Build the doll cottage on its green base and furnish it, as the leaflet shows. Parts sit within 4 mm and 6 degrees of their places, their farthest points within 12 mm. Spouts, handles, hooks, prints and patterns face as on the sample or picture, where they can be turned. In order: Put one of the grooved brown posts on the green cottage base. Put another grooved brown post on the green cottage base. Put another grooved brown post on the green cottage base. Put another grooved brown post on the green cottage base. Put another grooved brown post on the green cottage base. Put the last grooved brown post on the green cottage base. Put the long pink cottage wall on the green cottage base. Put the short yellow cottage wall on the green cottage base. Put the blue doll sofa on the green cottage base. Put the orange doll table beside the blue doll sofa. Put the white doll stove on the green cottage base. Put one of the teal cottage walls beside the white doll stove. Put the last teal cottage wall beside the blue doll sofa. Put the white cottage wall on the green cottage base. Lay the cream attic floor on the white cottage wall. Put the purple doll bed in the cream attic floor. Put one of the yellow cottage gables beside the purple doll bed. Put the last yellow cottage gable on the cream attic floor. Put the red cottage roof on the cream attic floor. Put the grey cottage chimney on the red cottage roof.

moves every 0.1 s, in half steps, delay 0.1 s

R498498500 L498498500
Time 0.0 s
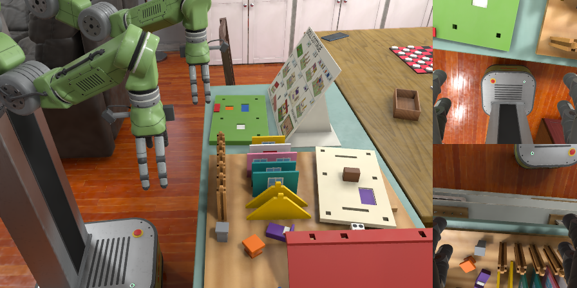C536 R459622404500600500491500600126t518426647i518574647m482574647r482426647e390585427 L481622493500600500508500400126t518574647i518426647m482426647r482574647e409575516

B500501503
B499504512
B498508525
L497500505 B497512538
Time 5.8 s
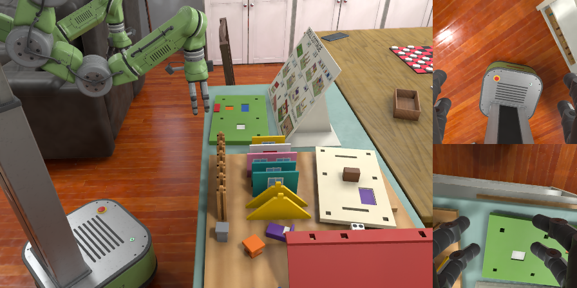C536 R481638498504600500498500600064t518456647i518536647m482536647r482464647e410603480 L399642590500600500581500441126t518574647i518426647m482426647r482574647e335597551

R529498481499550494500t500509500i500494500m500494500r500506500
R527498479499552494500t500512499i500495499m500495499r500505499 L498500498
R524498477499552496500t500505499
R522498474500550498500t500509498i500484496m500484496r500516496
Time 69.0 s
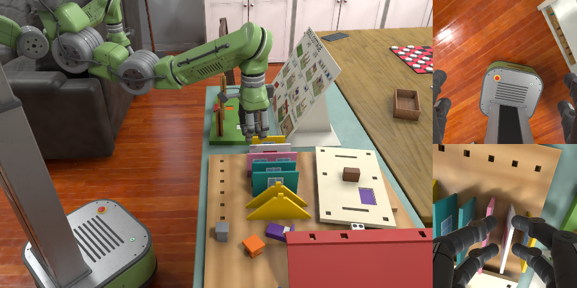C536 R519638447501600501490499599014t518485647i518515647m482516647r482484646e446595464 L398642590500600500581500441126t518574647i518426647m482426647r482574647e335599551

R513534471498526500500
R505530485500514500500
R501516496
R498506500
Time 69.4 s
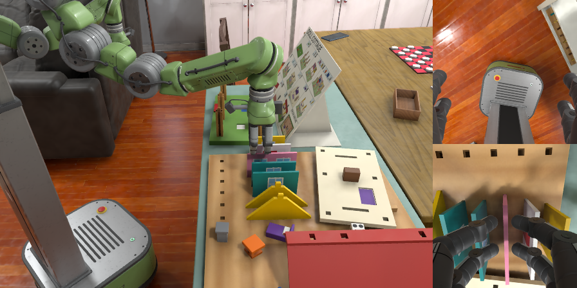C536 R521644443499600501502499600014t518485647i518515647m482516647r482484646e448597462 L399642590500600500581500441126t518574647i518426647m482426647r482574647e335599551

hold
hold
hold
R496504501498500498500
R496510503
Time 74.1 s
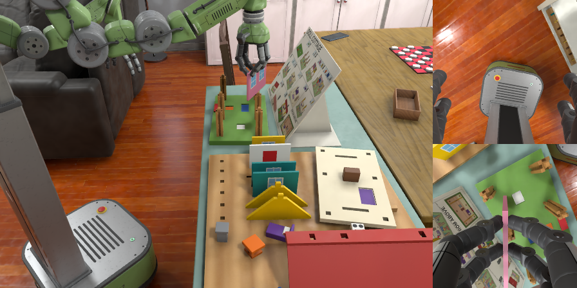C536 R524615514499600499408500539000t518493647i518509647m482508647r482492646e453575493 L398642590500600500581500441126t518574647i518426647m482426647r482574647e335599551

R529496603502450498500
R522502577502462498500
R515506552504474497500
R509510525504486497500
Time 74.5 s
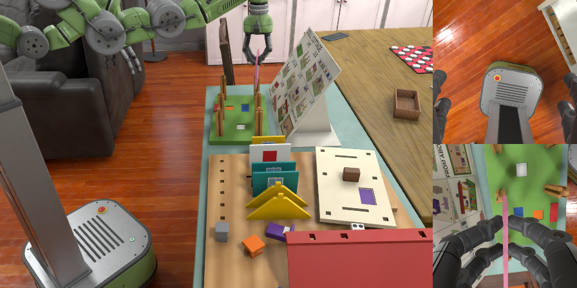C536 R529616532499600499401499510000t518493647i518509647m482508647r482492646e460571503 L399642590500600500581500441126t518574647i518426647m482426647r482574647e335599551

R503510506
R500506498
Re496458499
R498498498
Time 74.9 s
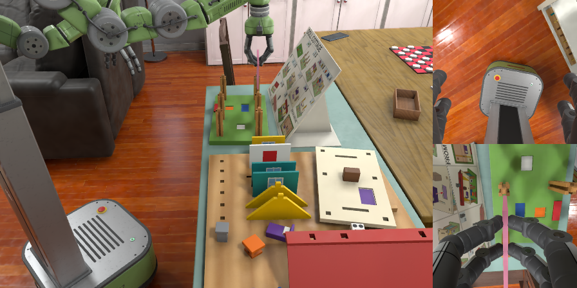C536 R530618533500600500400500508000t518493647i518509647m482508647r482492646e460572504 L398642590500600500581500441126t518574647i518426647m482426647r482574647e335599551

hold
hold
R498502500500498500500
R498506500500496502500
R498508500
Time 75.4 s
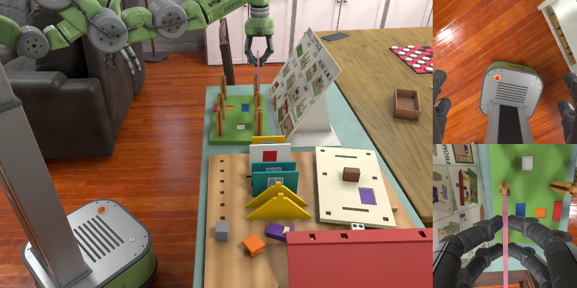C536 R530619534500600500400500507000t518493647i518509647m482508647r482492646e460572504 L398642590500600500581500441126t518574647i518426647m482426647r482574647e335599551

R498508498
R498508498
R498508498
R496508501
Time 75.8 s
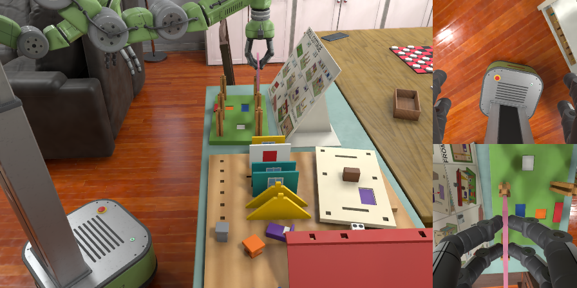C536 R530622533499600500400499506000t518493647i518509647m482508647r482492646e460573503 L398642590500600500581500441126t518574647i518426647m482426647r482574647e335599551

R496508501
R496508501
R498508498
hold
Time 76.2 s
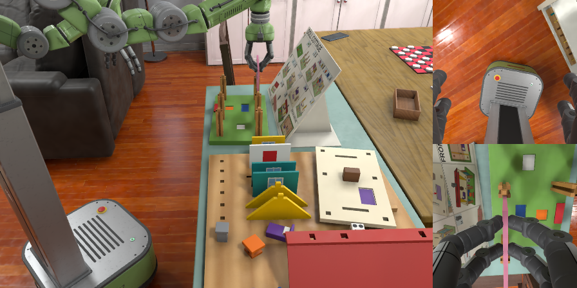C536 R530624534499600500400499507000t518493647i518509647m482508647r482492646e460574503 L398642590500600500581500441126t518574647i518426647m482426647r482574647e335599551

hold
hold
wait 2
R496510501
R496522501
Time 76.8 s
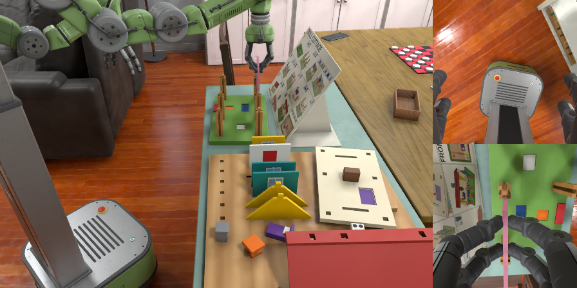C536 R530625533499600500400499507000t518493647i518509647m482508647r482492646e460575503 L398642590500600500581500441126t518574647i518426647m482426647r482574647e335599551

R496536501
R498544500
R498548498500498498500
R498550498
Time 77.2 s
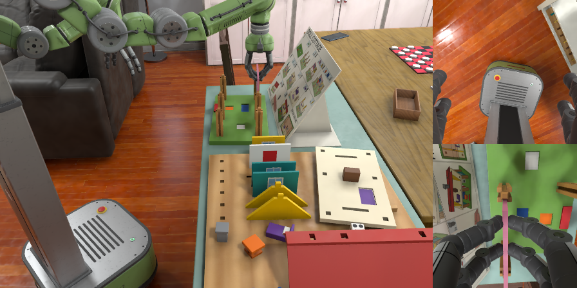C536 R530635534499600500400499506000t518493647i518509647m482508647r482492646e459580503 L398642590500600500581500441126t518574647i518426647m482426647r482574647e335599551

R496546499
R498538498m500476487r500523486
R498530500
R498520500
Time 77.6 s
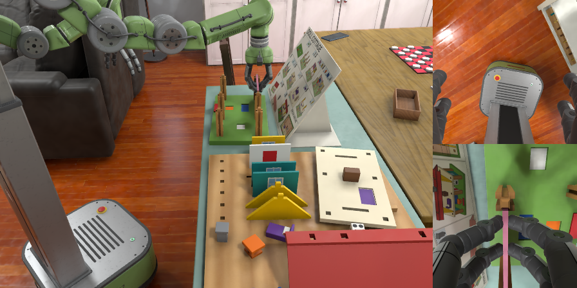C536 R530644533500600500400500506000t518493647i518509647m482508647r482492646e459583503 L398642590500600500581500441126t518574647i518426647m482426647r482574647e335599551

R496514499
R496510499
hold
R496504499
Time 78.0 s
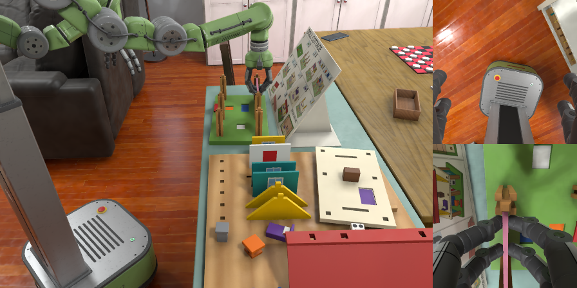C536 R530646534500600500400500506000t518493647i518509647m482508646r482492646e459584503 L398642590500600500581500441126t518574647i518426647m482426647r482574647e335599551

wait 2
R498502498t500509495i500487494m500487494r500512494
R496498499t500499500i500499500m500499500r500501500
Ri500501500m500501500r500499500
Rt500499500i500502500m500502500r500499500
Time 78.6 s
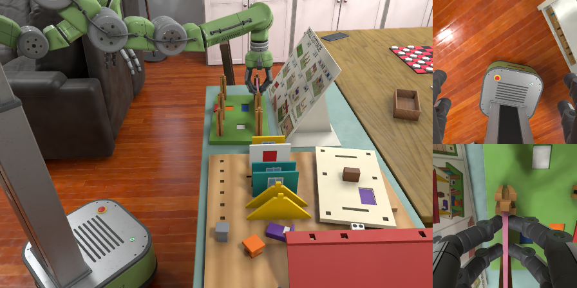C536 R530646534500600500400500506002t518491647i518510647m482509647r482491646e459584503 L398642590500600500581500441126t518574647i518426647m482426647r482574647e335599551

Rt500499500i500502500m500502500r500499500
Rt500498500i500502500m500502500r500498500
Rt500492500i500506500m500506500r500492500
Rt500493499i500504499m500505499r500493500
Rt500496499r500496500
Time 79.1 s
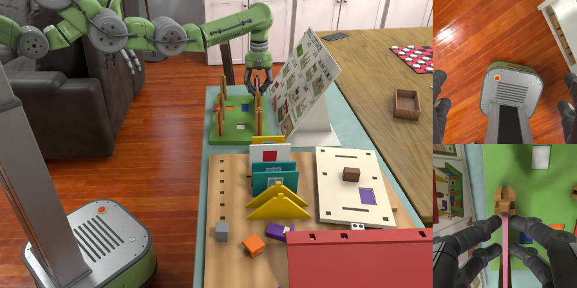C536 R530646533500600500400500506012t518486647i518514647m482514647r482486646e459584503 L398642590500600500581500441126t518574647i518426647m482426647r482574647e335599551

Rm500501500
Rr500501500
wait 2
R498492500
R498482498
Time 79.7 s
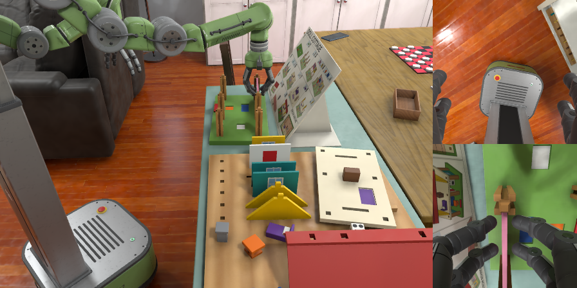C536 R530645534500600500400500506016t518484646i518516646m482516647r482484646e459584503 L398642590500600500581500441126t518574647i518426647m482426647r482574647e335599551

R498464498500502500500
R495452495500504500500
R491456483500510500500
R484470470502518500500
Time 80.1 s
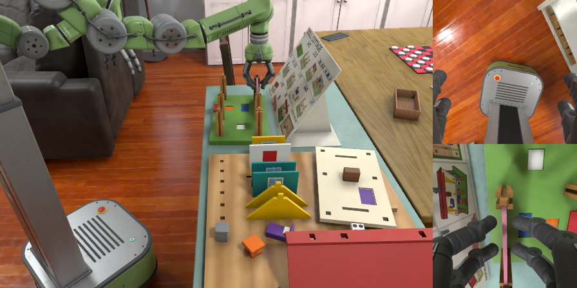C536 R529637532500600500400500510016t518484646i518516646m482516647r482484646e458583502 L398642590500600500581500441126t518574647i518426647m482426647r482574647e335599551

R479484451504530499500
R476494435504540499500
R476498423504548499500
R477498415504554499500
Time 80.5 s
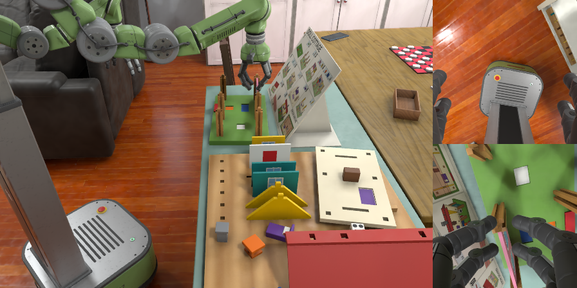C536 R525635519502600503407501537016t518484646i518516646m482516647r482484646e452589494 L398642590500600500581500441126t518574647i518426647m482426647r482574647e335599551

R480498412506556499500
R484500411506556499500
R488500413504554497500
R491498414501554496500
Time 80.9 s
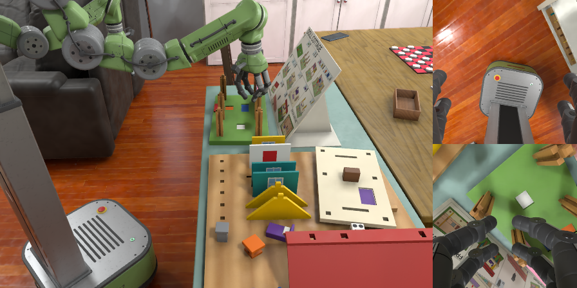C536 R522635500506600506431500572016t518484646i518516646m482516647r482484646e445596484 L398642590500600500581500441126t518574647i518426647m482426647r482574647e335599551

R497498413501556496500
R501500413501556496500
R504500412501554496500
R507500415501552496500
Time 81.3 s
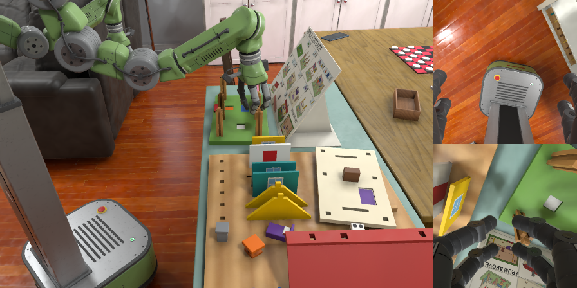C536 R522635480511599504467500594016t518484646i518516646m482516647r482484646e443599477 L398642590500600500581500441126t518574647i518426647m482426647r482574647e335599551

R511506423501548496500
R512514433499542496500
R510526452499530496500
R505534471499520496500
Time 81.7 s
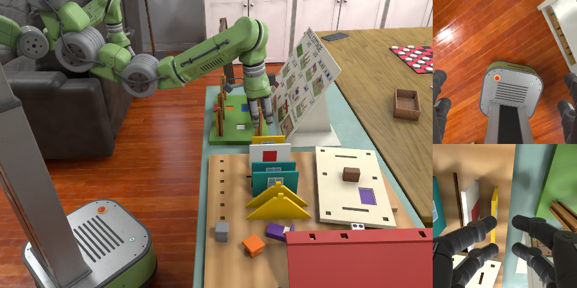C536 R525639466515599501497499600016t518484646i518516646m482516647r482484646e443602472 L398642590500600500581500441126t518574647i518426647m482426647r482574647e335599551

R501526486500510498500
R499516494500504498500
hold
hold
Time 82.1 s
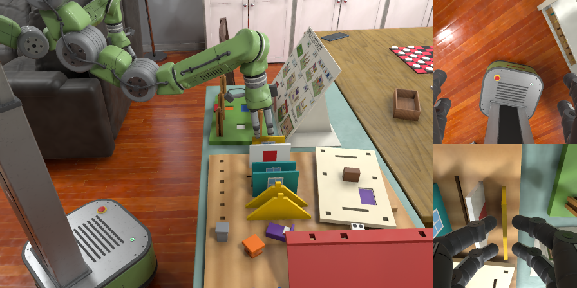C536 R526644463516599500502500600016t518484646i518516646m482516647r482484646e442604471 L398642590500600500581500441126t518574647i518426647m482426647r482574647e335599551

hold
R498504500
R498512500498500500500
R498518500
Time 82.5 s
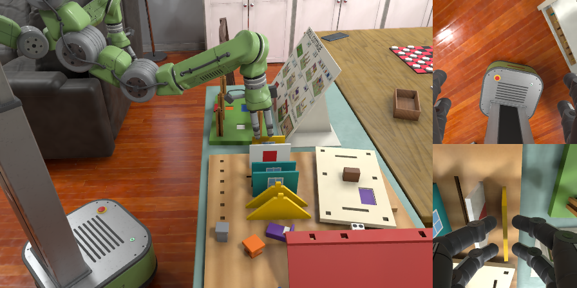C536 R526645463516599499502500600016t518484646i518516646m482516647r482484646e442604472 L398642590500600500581500441126t518574647i518426647m482426647r482574647e335599551

R498520500
R496518501
R498510498
R498504500
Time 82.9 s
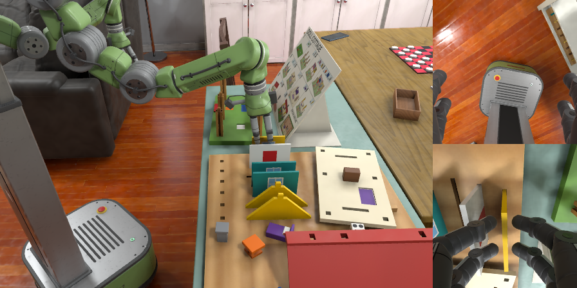C536 R526649463516599499502501600016t518484646i518516646m482516647r482484646e441605472 L398642590500600500581500441126t518574647i518426647m482426647r482574647e335599551

hold
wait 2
Rt500505500i500496500m500495500r500504500
hold
Rt500505500i500496500m500495500r500504500
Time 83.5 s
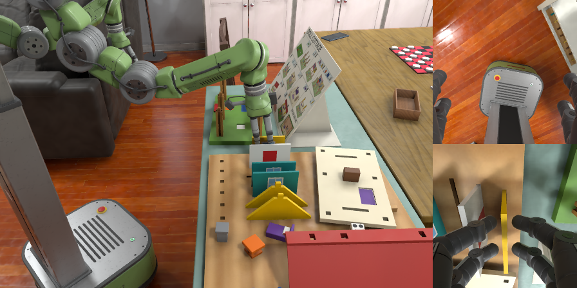C536 R526649464516599499502501600012t518486646i518515646m482514647r482486646e441605472 L398642590500600500581500441126t518574647i518426647m482426647r482574647e335599551

Rt500505500i500496500m500495500r500504500
Rt500505500i500496500m500495500r500504500
Rt500505500i500496500m500494500r500504500
Rt500499499i500500501m500499499r500505500
